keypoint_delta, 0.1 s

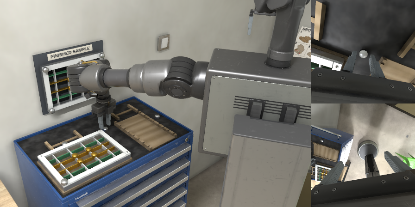R 436 353 1213, 0 100 0, 96 0 -26, 110. L -218 823 1260, 0 100 0, 63 0 78, 34. Base. Camera 850, 1 49 87, 100 -3 0

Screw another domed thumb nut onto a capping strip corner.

R500500500 L500513500499501500499501500 B500500500
